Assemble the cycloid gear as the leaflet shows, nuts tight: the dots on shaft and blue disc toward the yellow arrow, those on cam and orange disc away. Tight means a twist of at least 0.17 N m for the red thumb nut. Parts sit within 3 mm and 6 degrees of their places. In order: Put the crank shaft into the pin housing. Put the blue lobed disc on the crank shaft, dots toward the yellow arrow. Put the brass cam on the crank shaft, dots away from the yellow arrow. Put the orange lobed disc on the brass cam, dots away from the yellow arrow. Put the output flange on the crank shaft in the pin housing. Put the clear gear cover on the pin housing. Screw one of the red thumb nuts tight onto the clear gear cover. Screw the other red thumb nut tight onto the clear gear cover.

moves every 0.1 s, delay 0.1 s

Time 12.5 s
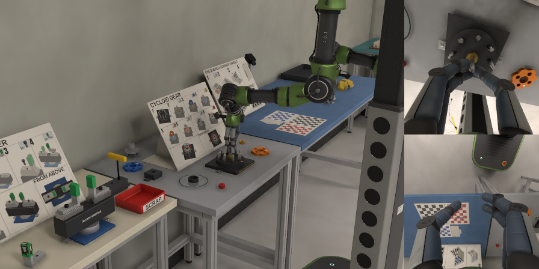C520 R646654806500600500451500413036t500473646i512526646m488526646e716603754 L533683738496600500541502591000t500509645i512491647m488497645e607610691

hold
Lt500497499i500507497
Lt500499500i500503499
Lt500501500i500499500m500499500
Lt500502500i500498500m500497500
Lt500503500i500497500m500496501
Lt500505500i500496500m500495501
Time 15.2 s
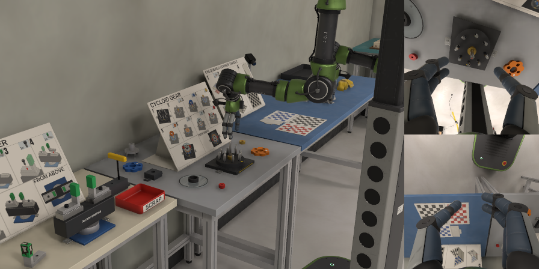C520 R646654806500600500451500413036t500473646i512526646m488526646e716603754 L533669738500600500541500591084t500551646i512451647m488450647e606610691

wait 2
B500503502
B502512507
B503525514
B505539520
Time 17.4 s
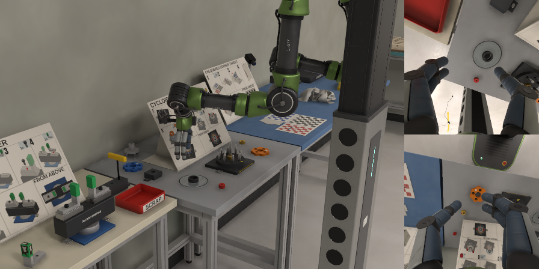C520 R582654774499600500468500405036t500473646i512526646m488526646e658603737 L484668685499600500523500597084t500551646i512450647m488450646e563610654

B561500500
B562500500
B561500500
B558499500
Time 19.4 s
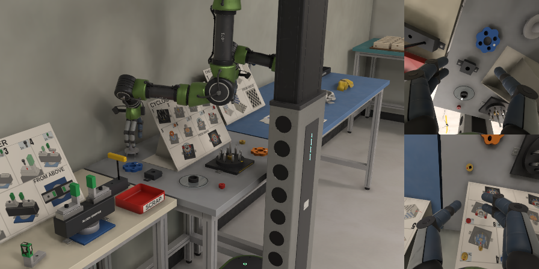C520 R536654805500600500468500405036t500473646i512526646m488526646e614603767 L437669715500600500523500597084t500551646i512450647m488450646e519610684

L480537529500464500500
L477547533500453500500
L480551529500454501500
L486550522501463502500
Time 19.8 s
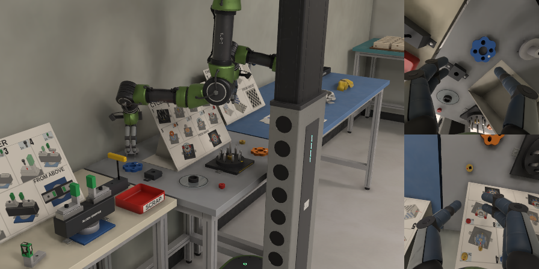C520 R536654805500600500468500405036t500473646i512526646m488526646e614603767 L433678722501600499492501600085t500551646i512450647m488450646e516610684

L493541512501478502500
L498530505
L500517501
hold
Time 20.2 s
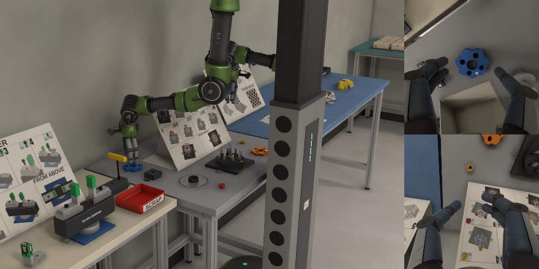C520 R536654805500600500468500405036t500473646i512526646m488526646e614603767 L429693728501600500461500592085t500551646i512450647m488450646e513609686

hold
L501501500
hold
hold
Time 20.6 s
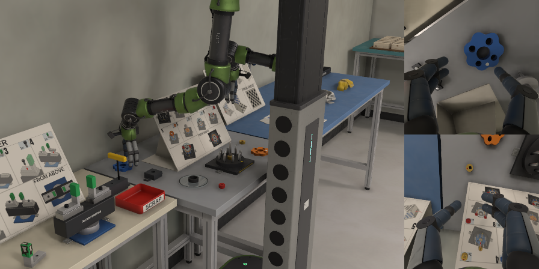C520 R536654805500600500468500405036t500473646i512526646m488526646e614603767 L429695728500600500460500592085t500551646i512450647m488450646e513609686

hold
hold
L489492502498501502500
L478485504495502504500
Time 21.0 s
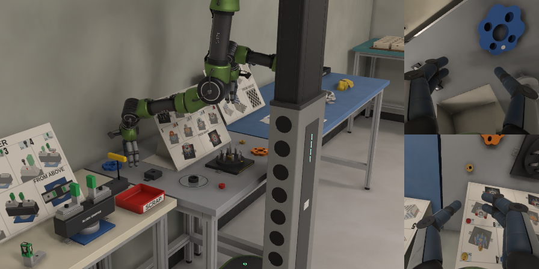C520 R536654805500600500468500405036t500473646i512526646m488526646e614603767 L429695728500600500460500592085t500551646i512450647m488450646e513609686

L469480507494504506500
L468482507493504506500
L475493505495504505500
L483505503
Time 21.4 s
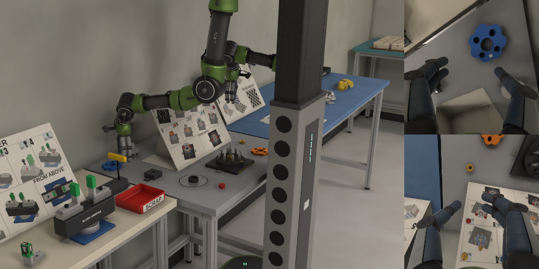C520 R536654805500600500468500405036t500473646i512526646m488526646e614603767 L421690730495600495463503593085t500551646i512450647m488450646e508609688

L493514501
L498515500499500501500
L501511499
L501506500
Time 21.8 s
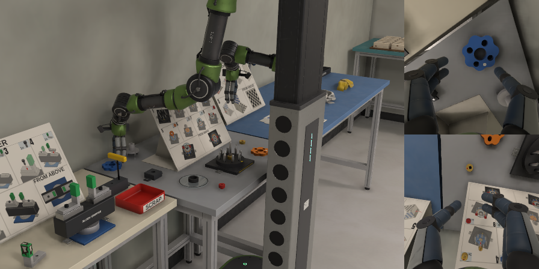C520 R536654805500600500468500405036t500473646i512526646m488526646e614603767 L416693731492599492465505594085t500551646i512450647m488450646e503608690

hold
hold
hold
L491492500503500498500
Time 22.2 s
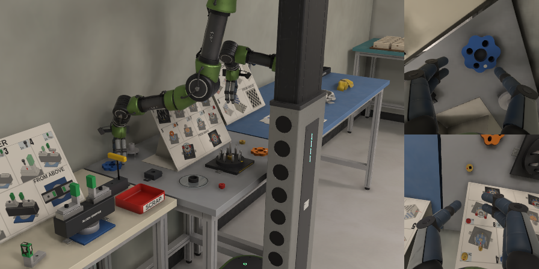C520 R536654805500600500468500405036t500473646i512526646m488526646e614603767 L416695731492599491465505593085t500551646i512450647m488450646e503608690

L482486501505500495500
L475482501507500494500
L475485501507501493500
L482496501
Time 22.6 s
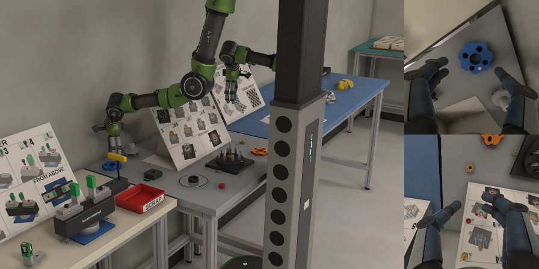C520 R536654805500600500468500405036t500473646i512526646m488526646e614603767 L411691731496600497465502594085t500551646i512450647m488450646e498607691

L488507500503500497500
L496514500
L499515499
hold
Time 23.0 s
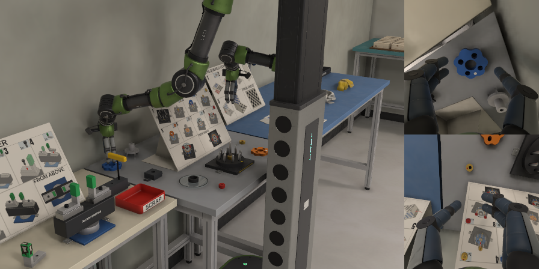C520 R536654805500600500468500405036t500473646i512526646m488526646e614603767 L407693732500600500465500594085t500551646i512450647m488450646e490605692

L501505499
L501501500
hold
hold
L502505500
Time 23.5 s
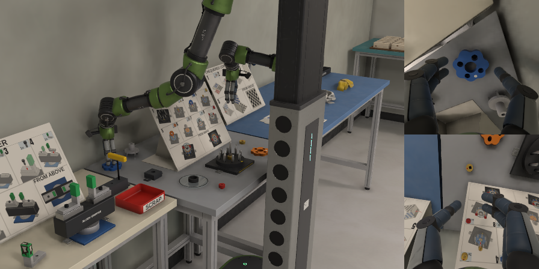C520 R536654805500600500468500405036t500473646i512526646m488526646e614603767 L407695732500600500465500594085t500551646i512450647m488450646e489604693

L502510500
L501517500
L500519500
L501516499
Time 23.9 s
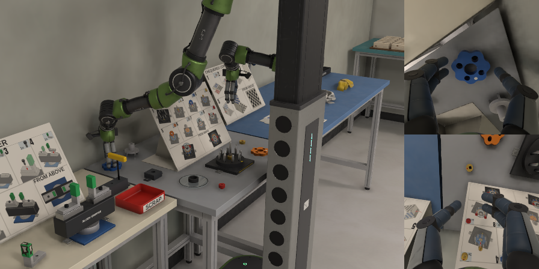C520 R536654805500600500468500405036t500473646i512526646m488526646e614603767 L407698732500600500465500594085t500551646i512450647m488450646e488604693

L501511499
L501505499
hold
hold
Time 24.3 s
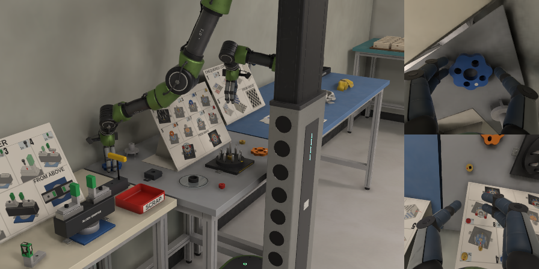C520 R536654805500600500468500405036t500473646i512526646m488526646e614603767 L407702732500600500465500594085t500551646i512450647m488450646e485603694

Lt500496500i500503500m500504500
Li500504500m500505500
Lt500496500m500505500
Lt500495500i500504500m500505500
Lt500501500i500505500m500501500
Lt500501500
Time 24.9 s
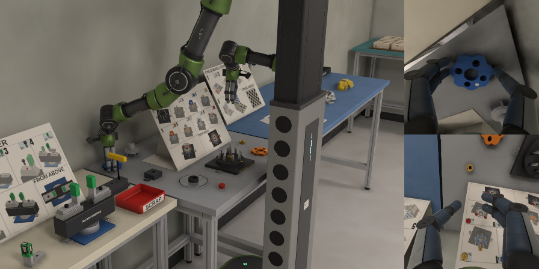C520 R536654805500600500468500405036t500473646i512526646m488526646e614603767 L407702732500600500465500594077t500548646i512454647m488453646e485603694

Li500505500
Li500505500
Li500505500
Li500505500
Li500505500
Li500505500
Li500505500
Li500505500
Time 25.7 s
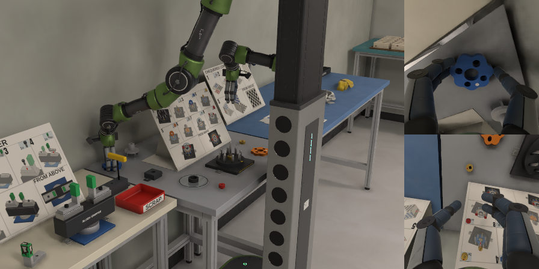C520 R536654805500600500468500405036t500473646i512526646m488526646e614603767 L407702732500600500465500594074t500549646i512463647m488453646e485603694

Li500505500
Li500505500
Lt500498500i500501500m500502500
Lt500493500i500504499m500505500
Lt500488500i500507499m500508500
Lt500488499i500508498m500509500
Lt500488499i500509498m500510499
Li500510498
Lm500511500
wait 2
L502485500
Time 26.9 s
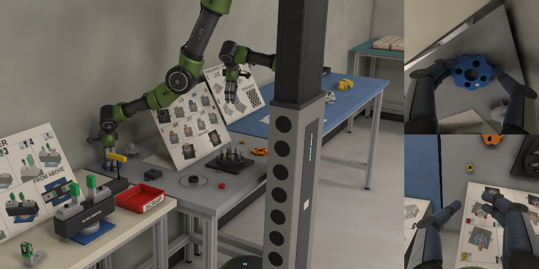C520 R536654805500600500468500405036t500473646i512526646m488526646e614603767 L407702732500600500465500594069t500547645i512466646m488454646e485603694

L506470498
L517451494
L530439490
L543433485
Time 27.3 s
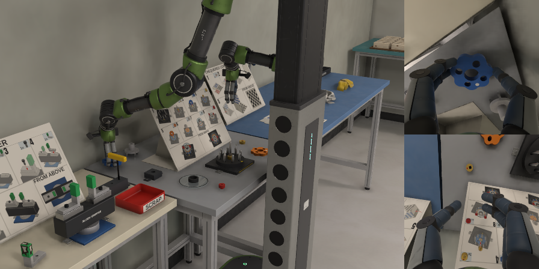C520 R536654805500600500468500405036t500473646i512526646m488526646e614603767 L408695731500600500465500594069t500547645i512467646m488455647e491605692

L551434483
L554446484
L552461487
L547485493
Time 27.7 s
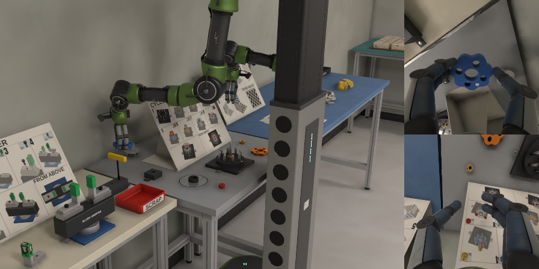C520 R536654805500600500468500405036t500473646i512526646m488526646e614603767 L423675726499600500465499594069t500547645i512467646m488455647e512609686

L541507498
L533529503500501499500
L526541505
L521539503500503500500
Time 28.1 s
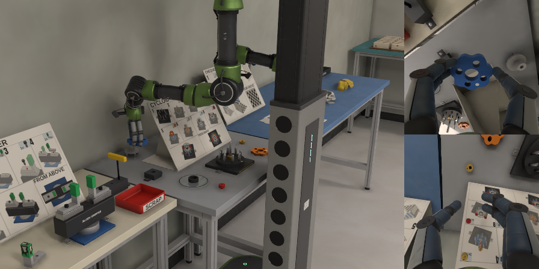C520 R536654805500600500468500405036t500473646i512526646m488526646e614603767 L436674725500600500465500594069t500547645i512467646m488455647e524609682

L516528498500504500500
L513504490500507500500
L509481481500510500500
L506457474500515500500
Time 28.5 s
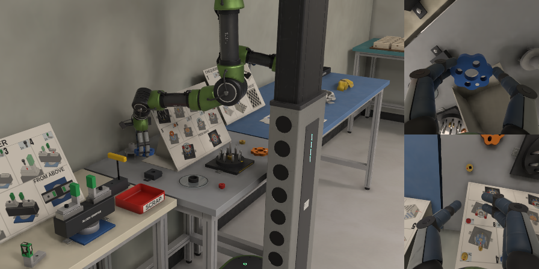C520 R536654805500600500468500405036t500473646i512526646m488526646e614603767 L442684725500600500469500595069t500547645i512467646m488455647e527609681

L504442470500519500500
L507436472500522500500
L511437477500523500500
L520442487499524499500
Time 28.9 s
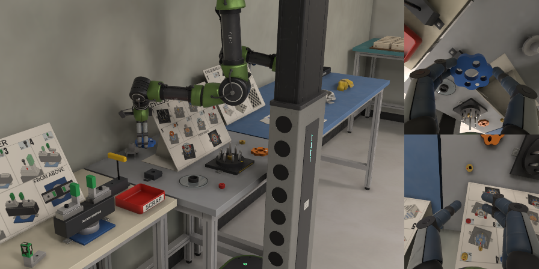C520 R536654805500600500468500405036t500473646i512526646m488526646e614603767 L444669717499600500487499599069t500547645i512467646m488455647e531609681

L528448497499524499500
L538456509499525499500
L547464519500526499500
L556472529500530499500
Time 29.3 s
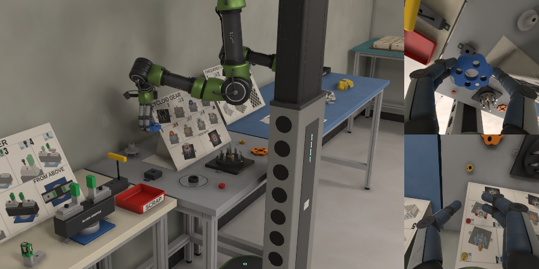C520 R536654805500600500468500405036t500473646i512526646m488526646e614603767 L451651714499600500513500599069t500547645i512467646m488455647e533609681

L563479537500533499500
L568486543500535499500
L572492545500535499500
L574498543500534499500
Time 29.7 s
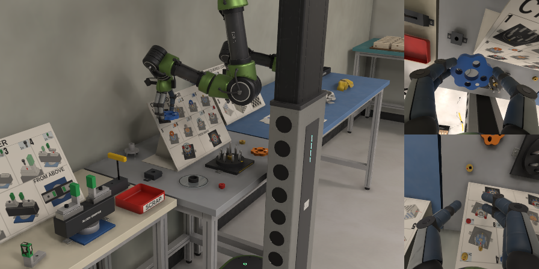C520 R536654805500600500468500405036t500473646i512526646m488526646e614603767 L470644725499600500546501589069t500547645i512467646m488455647e539607675

L577504539500533499500
L577512533501531499500
L577519525501529499500
L575529516501525499500
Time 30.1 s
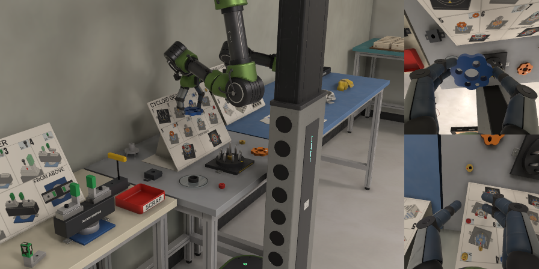C520 R536654805500600500468500405036t500473646i512526646m488526646e614603767 L493644738499600499575501566069t500547645i512467646m488455647e537606663

L573537508501521498500
L570546502500515498500
L564553498500509498500
L550557497501505499500
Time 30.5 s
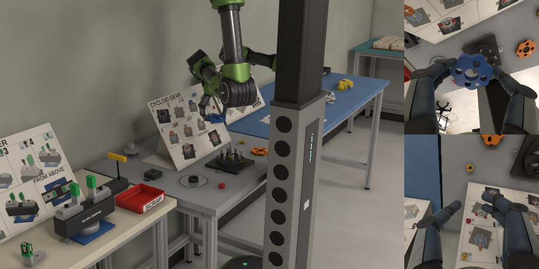C520 R536654805500600500468500405036t500473646i512526646m488526646e614603767 L517655742499600499589501545069t500547645i512467646m488455647e529604653

L534559497
L519557499
L509553500
L503542500
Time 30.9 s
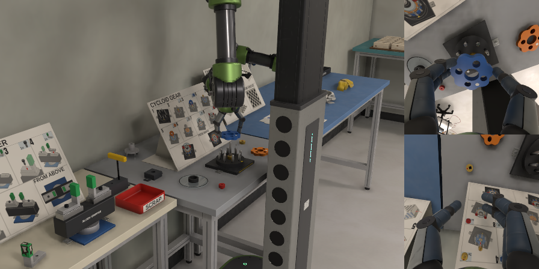C520 R536654805500600500468500405036t500473646i512526646m488526646e614603767 L530673741500600499591501541069t500547645i512467646m488455647e522603649

L501530499
L500517499
L500509500
hold
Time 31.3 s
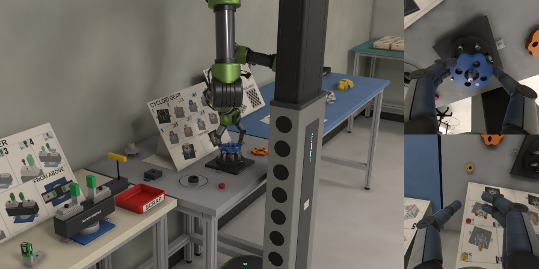C520 R536654805500600500468500405036t500473646i512526646m488526646e614603767 L530684741500600500591500542069t500547645i512467646m488455647e521604651

hold
hold
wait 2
L500500500498500500500
L500501500496499499500
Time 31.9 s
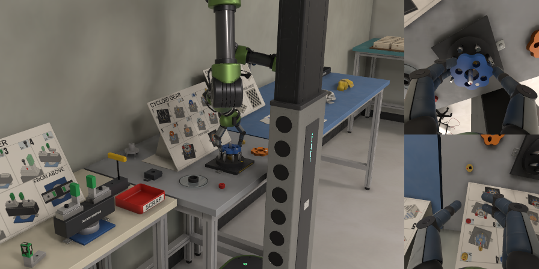C520 R536654805500600500468500405036t500473646i512526646m488526646e614603767 L530685741500600500591500542069t500547645i512467646m488455647e521604652

L499502500
L500503500
L500504500499500500500i500509499m500510499
L500505500
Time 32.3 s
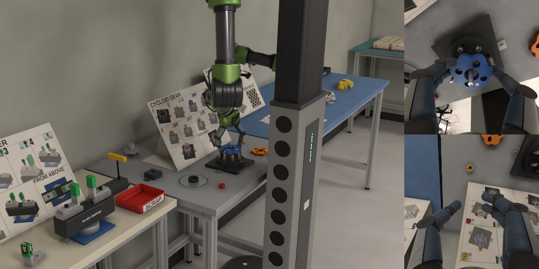C520 R536654805500600500468500405036t500473646i512526646m488526646e614603767 L530686741501600497591500542069t500547645i512467646m488455647e522605653

L500505500
L500505500
L500504500
L500504500
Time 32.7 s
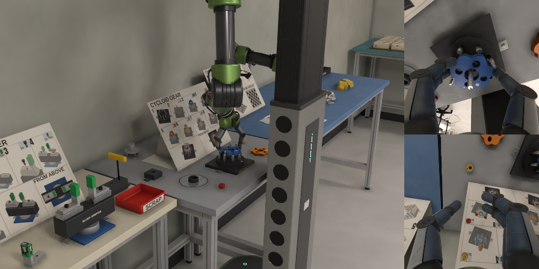C520 R536654805500600500468500405036t500473646i512526646m488526646e614603767 L530688741501600496591501542069t500547645i512467646m488455646e521605654

hold
hold
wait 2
L501501499501500500500
L501503499502500500500
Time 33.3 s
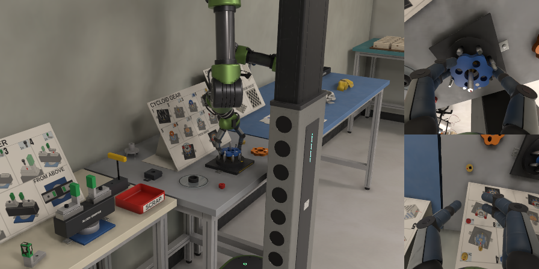C520 R536654805500600500468500405036t500473646i512526646m488526646e614603767 L530689741501600496591501542069t500547645i512467646m488455646e521605654

L501506499
L500508499
L500508499
L500507499
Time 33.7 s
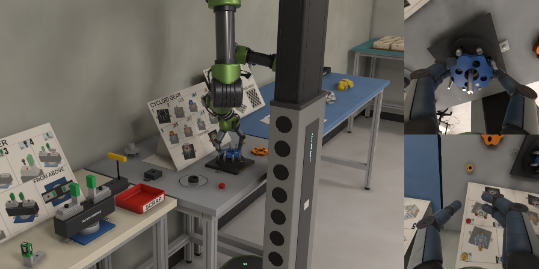C520 R536654805500600500468500405036t500473646i512526646m488526646e614603767 L530690741501600498591500542069t500547645i512467647m488455646e521605654

L501507499
L501507499
L501507499
L500507499
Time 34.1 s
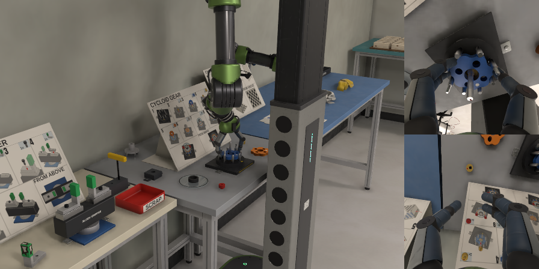C520 R536654805500600500468500405036t500473646i512526646m488526646e614603767 L530692741501600498591500542069t500547645i512467647m488455646e521605655

L500507499
L500505499
L501503499
hold
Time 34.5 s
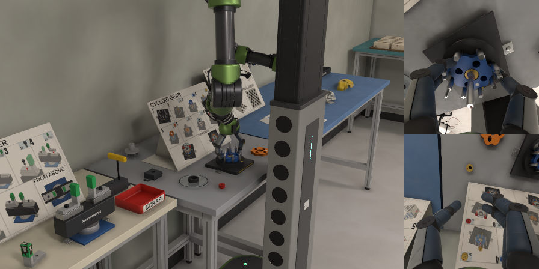C520 R536654805500600500468500405036t500473646i512526646m488526646e614603767 L530695741501600498591500542069t500547645i512467647m488455646e521605656

L501501499
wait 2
L501501499500500500500t500494500i500504500m500505500
Lt500499500i500500501m500500501
Lt500502500i500498500m500498500
Lt500503500i500497500m500497500
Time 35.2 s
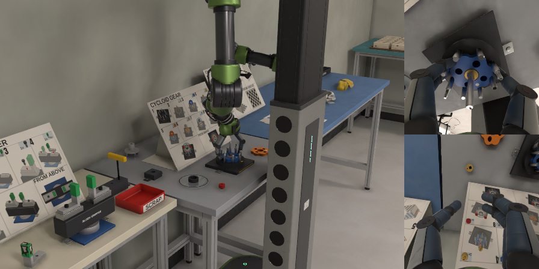C520 R536654805500600500468500405036t500473646i512526646m488526646e614603767 L530695741500600498591501542072t500548645i512466647m488453647e521605656

Lt500504500i500496500m500496500
Lt500504500i500490500m500496500
Lt500502500i500483500m500496500
Lt500498500i500481500m500499500
Li500483499m500502500
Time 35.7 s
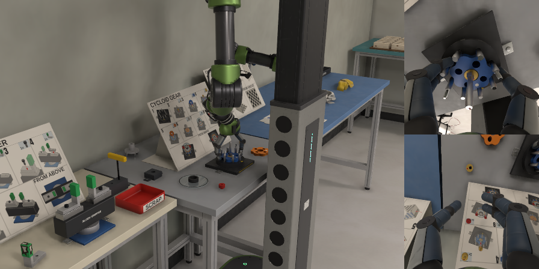C520 R536654805500600500468500405036t500473646i512526646m488526646e614603767 L530695741500600498591500542082t500552645i512457646m488449647e521605656

Li500488499m500503500
hold
Lt500498500i500500501m500501500
Lt500494500i500508501m500504500
Lt500489500i500512501m500507500
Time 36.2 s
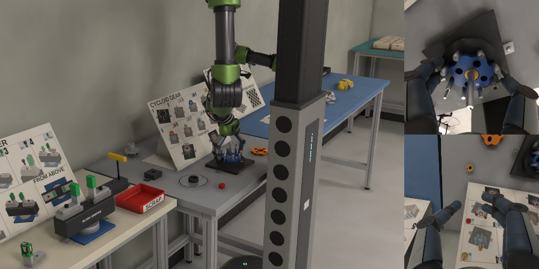C520 R536654805500600500468500405036t500473646i512526646m488526646e614603767 L530695741500600498591501542086t500550645i512443646m488450647e521605656

Lt500488499i500513500m500509500
Lt500493500i500507500m500505500
R502503499 L500496499t500499500i500501500m500501500
R507515498500502500500 L500482499t500501500i500499500
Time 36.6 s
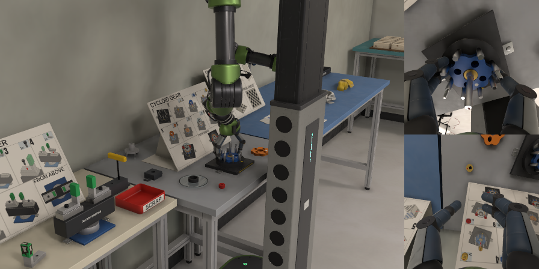C520 R536654805500600500468500405036t500473646i512526646m488526646e614603767 L530695741500600498591501542076t500545645i512452646m488452646e521605656

R514530496500504500500 L500464499t500498500m500503500
R523548494500508500500 L500444500t500493500i500502500m500506500
R528562493500511500500 L498435499500504500500t500488499i500509500m500508500
R531572492500512500500 L491440497500515500500t500488499i500511500m500510500
